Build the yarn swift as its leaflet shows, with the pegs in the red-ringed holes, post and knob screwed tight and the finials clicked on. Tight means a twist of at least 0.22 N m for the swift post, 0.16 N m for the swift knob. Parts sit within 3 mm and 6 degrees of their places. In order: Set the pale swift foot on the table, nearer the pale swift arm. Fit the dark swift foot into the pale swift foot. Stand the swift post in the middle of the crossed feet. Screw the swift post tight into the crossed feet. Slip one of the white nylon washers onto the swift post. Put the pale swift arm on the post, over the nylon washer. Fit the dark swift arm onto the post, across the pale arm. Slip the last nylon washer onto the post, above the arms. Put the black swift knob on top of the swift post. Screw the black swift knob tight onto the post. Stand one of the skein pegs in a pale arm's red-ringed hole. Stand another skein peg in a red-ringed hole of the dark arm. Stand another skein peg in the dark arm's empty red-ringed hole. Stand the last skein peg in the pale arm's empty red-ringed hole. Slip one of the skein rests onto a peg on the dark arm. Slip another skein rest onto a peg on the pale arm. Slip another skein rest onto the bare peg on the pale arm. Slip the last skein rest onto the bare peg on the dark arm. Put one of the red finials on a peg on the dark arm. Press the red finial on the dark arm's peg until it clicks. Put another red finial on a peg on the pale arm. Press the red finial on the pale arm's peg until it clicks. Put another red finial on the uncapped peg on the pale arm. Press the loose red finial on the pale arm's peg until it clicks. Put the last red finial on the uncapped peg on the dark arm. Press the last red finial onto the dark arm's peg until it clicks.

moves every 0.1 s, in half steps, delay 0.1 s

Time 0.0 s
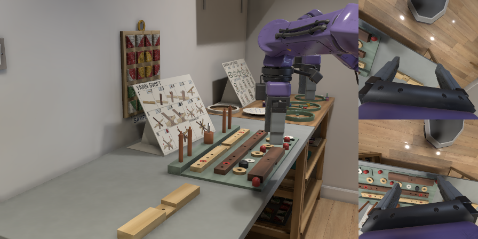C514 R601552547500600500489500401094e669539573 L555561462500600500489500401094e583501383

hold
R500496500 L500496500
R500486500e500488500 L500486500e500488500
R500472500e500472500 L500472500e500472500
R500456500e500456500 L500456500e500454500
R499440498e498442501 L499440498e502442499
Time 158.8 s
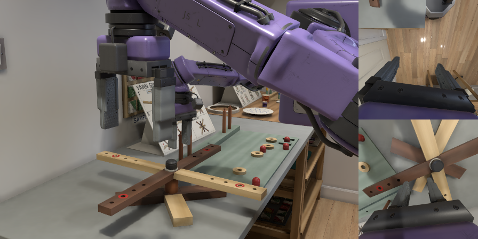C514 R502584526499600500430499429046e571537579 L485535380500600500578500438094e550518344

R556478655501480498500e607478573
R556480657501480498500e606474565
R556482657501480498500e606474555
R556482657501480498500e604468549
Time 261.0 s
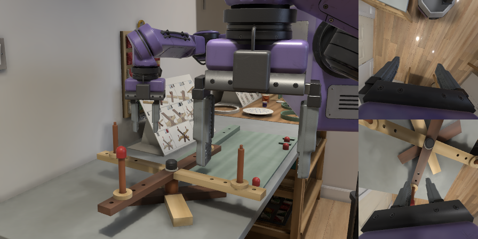C514 R482563488499600499600501492039e525513561 L520535346500600500595500468094e594518335

R591508642501508498500e599500634
R592508644501508498500e611500624
R592508644501508498500e623494616
R592508644501508498500e638494608
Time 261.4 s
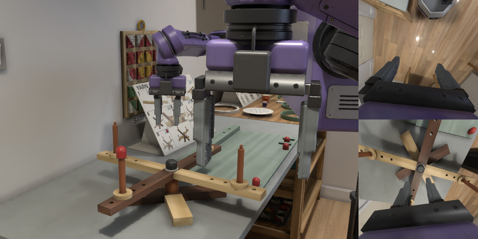C514 R494564507499600499599501489039e536513576 L520535346500600500595500468094e594518335

R591506642501508498500
R591506642501508498500
R591508642501508498500
R590508643501508498500
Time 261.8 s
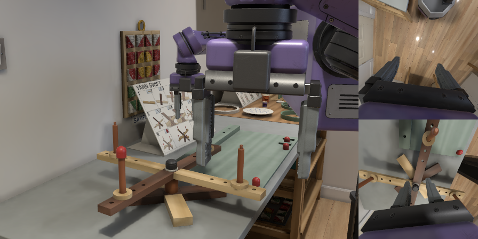C514 R507565527499600500599501485039e557512592 L520535346500600500595500468094e594518335

R590512643501508498500
R590518643501508498500
R591526640501508498500
R592536638499508498500
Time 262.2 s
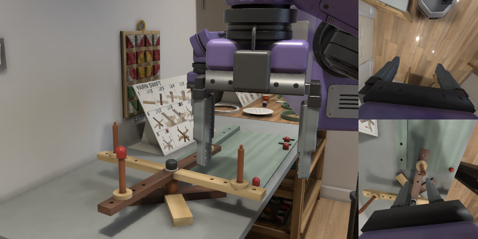C514 R522568551500600500598500480039e591505599 L520535346500600500595500468094e594518335

R594542631500508500500e664454469
R601546625500508500500
R609548616502508499500
R614548613502508499500
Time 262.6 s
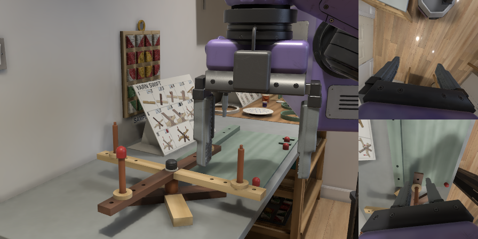C514 R535573567500600499597500477039e609501595 L520535346500600500595500468094e594518335

R619548607502508499500
R620548605502508499500
R622548604502508499500
R620548605500508500500
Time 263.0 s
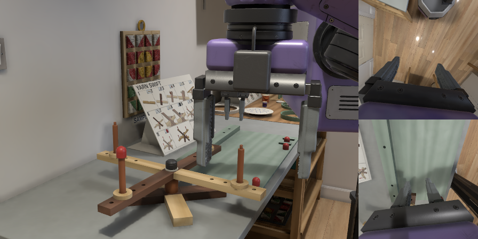C514 R554581585500600500596500472039e632495583 L520535346500600500595500468094e594518335

R622548604500508500500
R622548604500508500500
R622550604502508499500
R622550604
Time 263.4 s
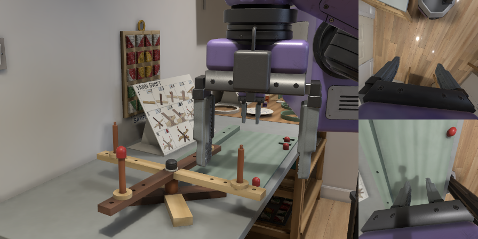C514 R572589600500600499595500468039e641494574 L520535346500600500595500468094e594518335

R621550602502506499500e519498478
R621550602500508500500e501484496
R622548604500508500500e492484507
R620548605502508499500e482488518
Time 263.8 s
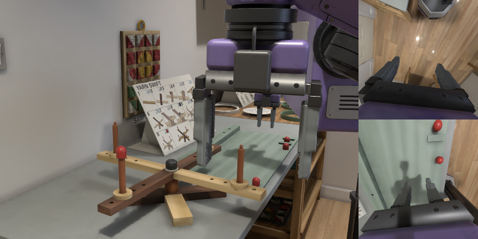C514 R590596615500600499594500465039e643493572 L520535346500600500595500468094e594518335

R620546605502508499500
R617546601502508499500
R600538585
R575530566502504499500
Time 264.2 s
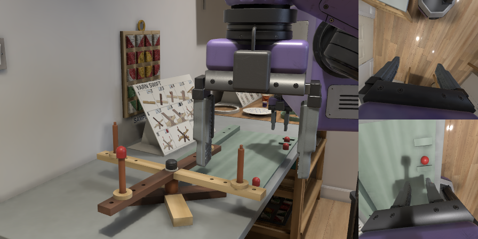C514 R608603630500600499592500461039e642496574 L520535346500600500595500468094e594518335

R547518540
hold
hold
hold
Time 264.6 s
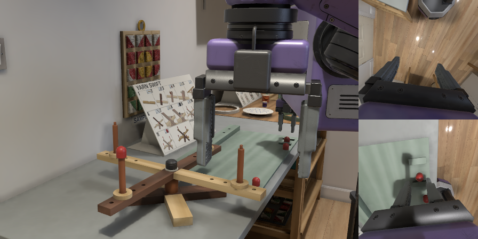C514 R613606635500600500592500461039e641499575 L520535346500600500595500468094e594518335

hold
hold
R504516499
R510530497
R512546497
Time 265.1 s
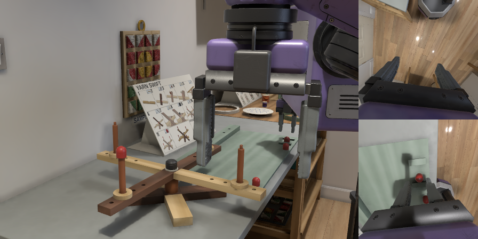C514 R614607635500600500592500461039e641500575 L520535346500600500595500468094e594518335

R510554497
R506552498
R502544499e493526510
R500530500e495520504
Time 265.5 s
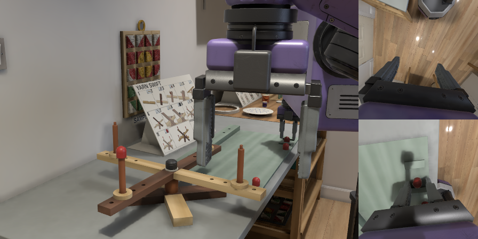C514 R615615635500600500592500461039e640504577 L520535346500600500595500468094e594518335

Re497512503
hold
R500502500500500500461
hold
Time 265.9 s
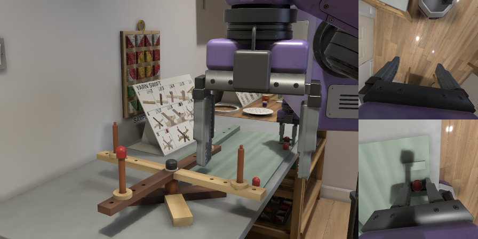C514 R615617635500600500592500461025e639506577 L520535346500600500595500468094e594518335

hold
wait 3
R497482497
R489464491
R459448472500502500500e506456492
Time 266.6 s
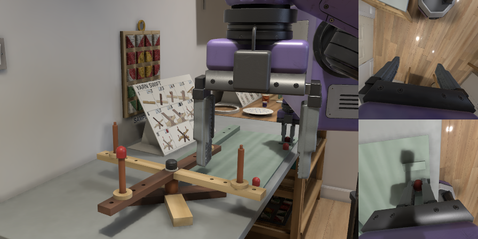C514 R615616635500600500592500460023e640504577 L520535346500600500595500468094e594518335

R423442452e502446493
R394440431500504500500e495440497
R377442421e487442504
R372444417e478448511
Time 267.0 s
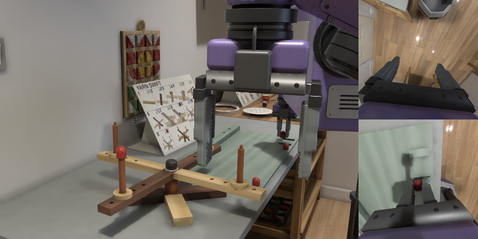C514 R607609630500600500591500460023e640498576 L520535346500600500595500468094e594518335

R369446415498502501500e475458514
R368446413498504501500e472466517
R367448414e469474522
R367448414e462482528
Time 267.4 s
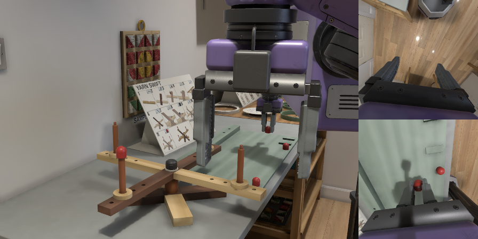C514 R588600618500600500591500458023e637491578 L520535346500600500595500468094e594518335

R367450414500502500500e456490534
R367452414500504500500e450498537
R368452413
R368454413
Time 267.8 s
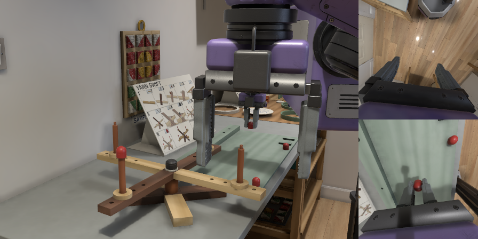C514 R568593605500600500590500457023e631488582 L520535346500600500595500468094e594518335

R367454414498504501500
R366456412
R365458414500504500500
R364460413
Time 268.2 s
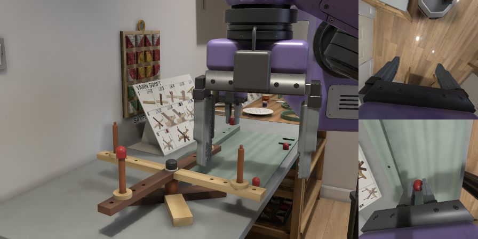C514 R545585591500600500589500455023e618492591 L520535346500600500595500468094e594518335

R364460413500504500500
R364460413
R364462413
R364464413501504502500
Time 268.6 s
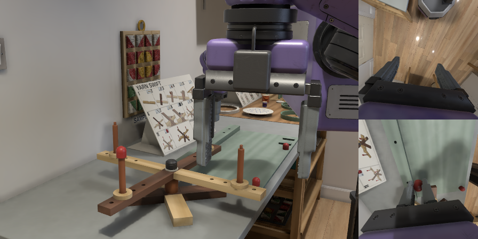C514 R528580580501600500588499453023e605499596 L520535346500600500595500468094e594518335

R364464411
R364466411501504502500
R362468411
R362470411501504502500e346550464
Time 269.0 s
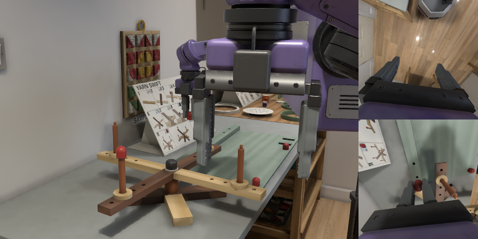C514 R507575568501600500588499452023e584508599 L520535346500600500595500468094e594518335

R362470411e348542451
R364472411501504502500e353534439
R364474411e356520427
R364474411501504502500e361514416
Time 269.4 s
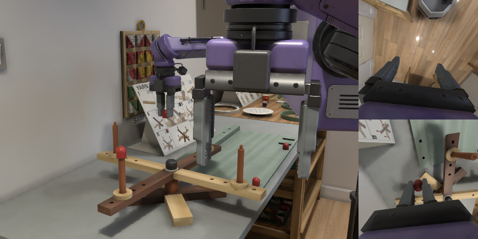C514 R484570553501600500587499450023e556516590 L520535346500600500595500468094e594518335

R364476411e368506405
R364476411501504502500e375500393
R369478415e385494386
R388484429
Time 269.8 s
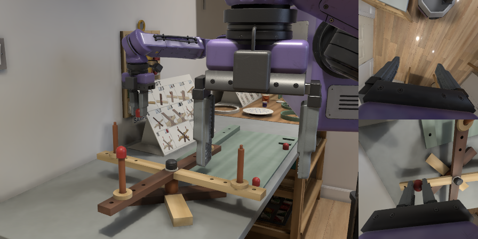C514 R463566540501600500586499449023e536517575 L520535346500600499595500468094e594518335

R413492444
R446498466
hold
hold
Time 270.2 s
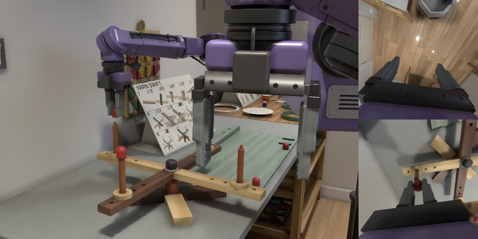C514 R451565532501600500585499448023e528516565 L520535346500600500595500468094e594518335

hold
hold
hold
R504506505
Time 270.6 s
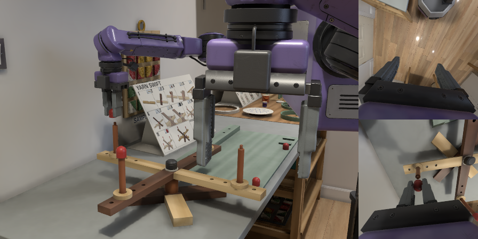C514 R450565532500600500585500448023e527515564 L520535346500600500595500468094e594518335

R506512513
R506522515
R506528513
R504532507
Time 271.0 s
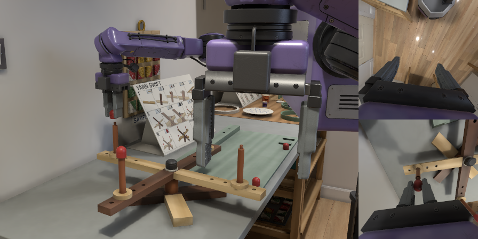C514 R450567533500600500585500448023e528516565 L520535346500600500595500468094e594518335

R501532502
R500524500
hold
hold
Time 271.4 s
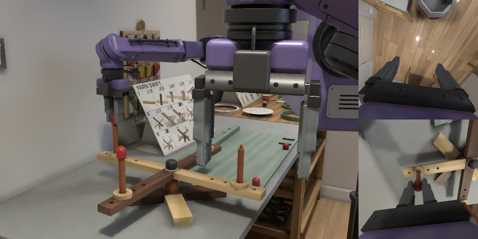C514 R451571534500600500585500448023e528518566 L520535346500600500595500468094e594518335

hold
hold
R500502500500502500511
hold
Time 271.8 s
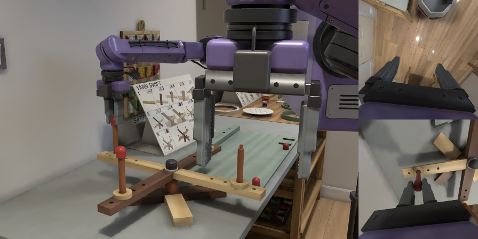C514 R451571534500600500585500448025e528518566 L520535346500600500595500468094e594518335

hold
hold
R500496500
R500482500e500500500
R500468500
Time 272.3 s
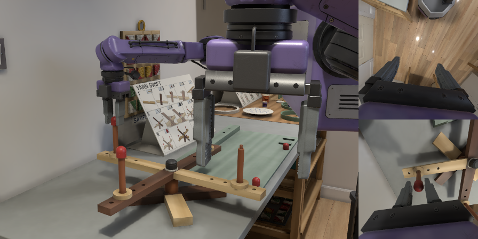C514 R451572534500600500585500447034e528518565 L520535346500600500595500468094e594518335

R502462499
R500466500
R502476499
hold
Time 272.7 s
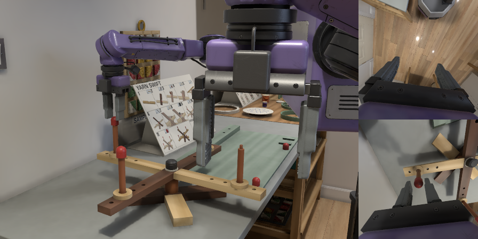C514 R451567533500600500585500447034e528517566 L520535346500600500595500468094e594518335

R500494500
R500498500500500500480
hold
hold
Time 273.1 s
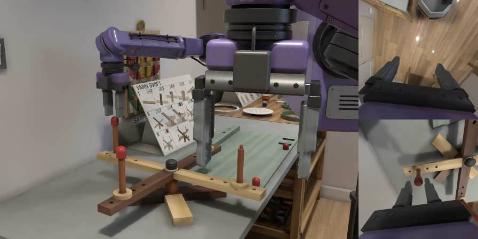C514 R451565533500600500585500447017e528516566 L520535346500600500595500468094e594518335

hold
R500502500
R500510500
R500518500
R500528500
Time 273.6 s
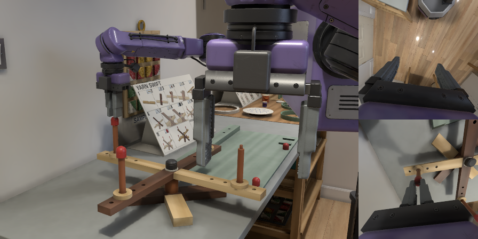C514 R451566533500600500585500447014e528516566 L520535346500600500595500468094e594518335

R500532500
R501536502
R501534502
hold
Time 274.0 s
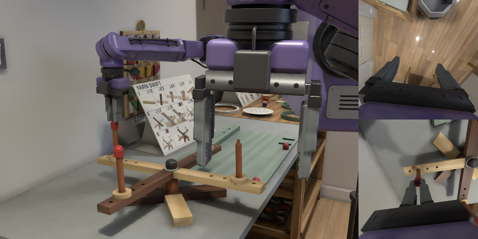C514 R450570533499600500585501447014e528517566 L520535346500600500595500468094e594518335

R501526502499500498500
R501512502e501512498
R501502502
R501498502
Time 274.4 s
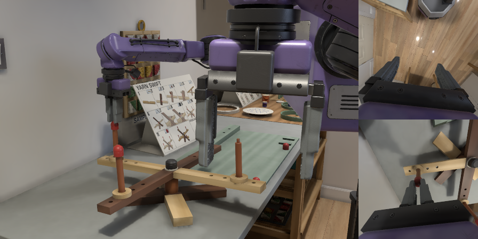C514 R451570533499600500585501447014e528518566 L520535346500600500595500468094e594518335

R501500502499500498520
hold
hold
hold
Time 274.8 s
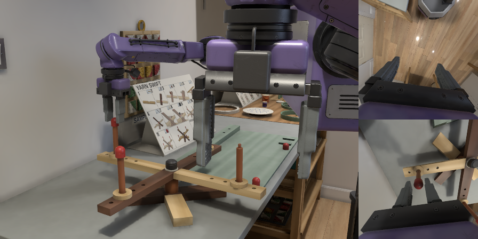C514 R451570534500600500585500447034e528518566 L520535346500600500595500468094e594518335

hold
R502506501
R504516505
R504520507
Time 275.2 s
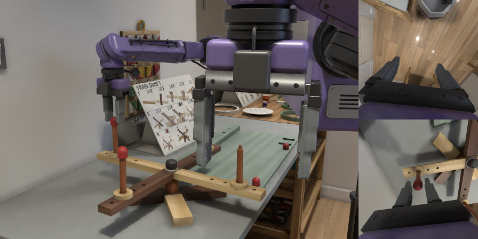C514 R451570534500600500585500447034e528518566 L520535346500600500595500468094e594518335

R504518507
hold
hold
hold
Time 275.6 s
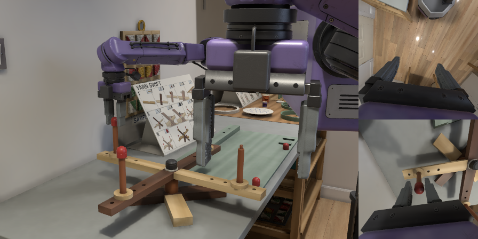C514 R451573535500600500585500447034e529519566 L520535346500600500595500468094e594518335

R500502500500500500466
hold
hold
hold
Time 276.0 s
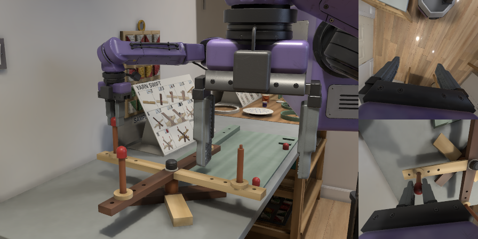C514 R451573535500600500585500447023e529519566 L520535346500600500595500468094e594518335

R500498500
R500488500
R500476500
R500476500
hold
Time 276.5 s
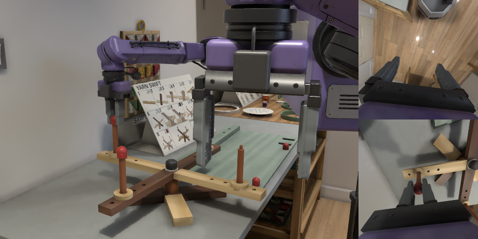C514 R451571534500600500585500447023e529519566 L520535346500600500595500468094e594518335

hold
hold
hold
R500512500
R500524500
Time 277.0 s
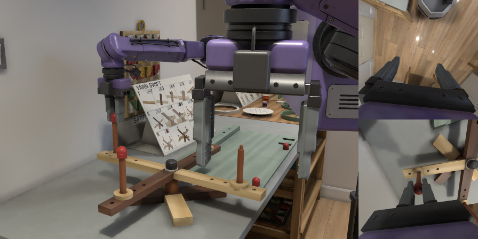C514 R451570534500600500585500447023e529518567 L520535346500600500595500468094e594518335

R501524502
R501518502
hold
hold
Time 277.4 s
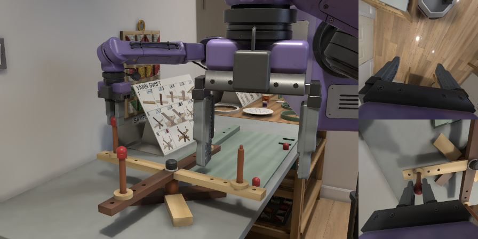C514 R451573535500600500585500447023e529519566 L520535346500600500595500468094e594518335

hold
R500500500
R500500500500500500516
hold
hold
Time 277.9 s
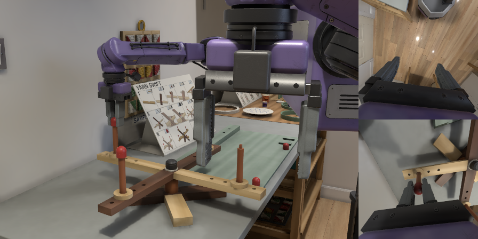C514 R451573535500600500585500447039e529519566 L520535346500600500595500468094e594518335

hold
hold
hold
R500484500e500500500
R502468499500498500500e501490504
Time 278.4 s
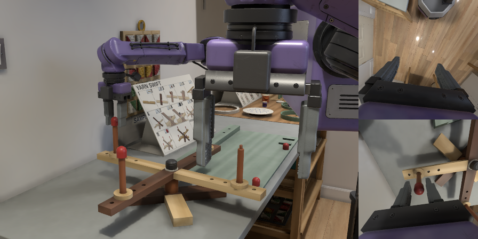C514 R451573535500600500585500447039e529519566 L520535346500600500595500468094e594518335

R515440496500494500500e506484513
R535424490500490500500
R563430480500482500500
R590454472500472500500
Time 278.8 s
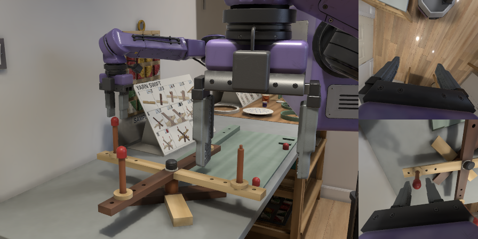C514 R455564533500600500587500451039e531516570 L520535346500600500595500468094e594518335

R607486467499466498500e548500557
R611512468499466498500e551510554
R595526470499470498500e543516542
R573530479499478498500e534516530
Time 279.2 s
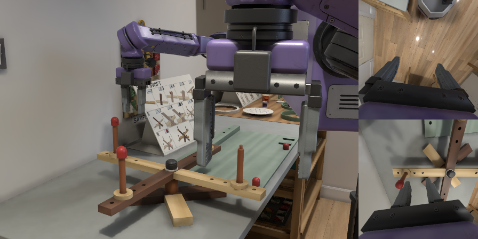C514 R470563528499600500594501466039e538516578 L520535346500600500595500468094e594518335

R546524485
hold
hold
R504502499
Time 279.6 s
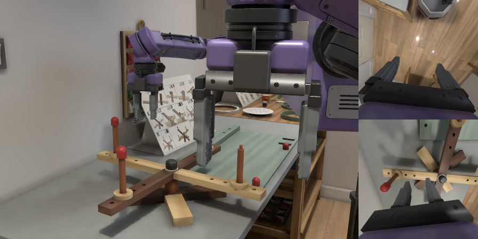C514 R475565527500600500596500471039e540517580 L520535346500600500595500468094e594518335

hold
hold
B500500499
B500500490
B500500474
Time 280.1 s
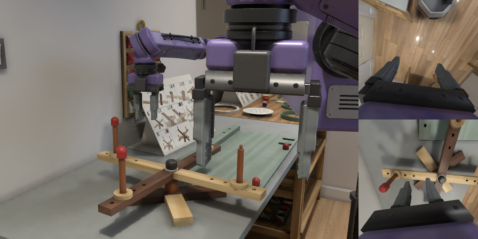C514 R476566527500600500596500471039e541518580 L519535346500600500595500468094e593518335

R501500502 L499500502 B500500455
L497498505 B500500440
R502502506 B500500431
B500500430
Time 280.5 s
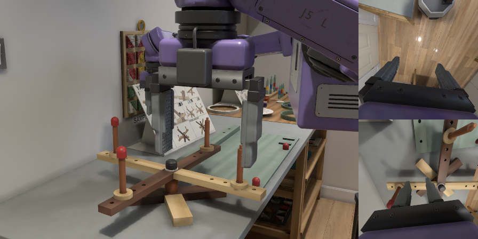C514 R485566542500600500591500459039e553518585 L505535357500600500590500456094e580518336

R502500501 B500500435
B500500447
B500500463
B499500482
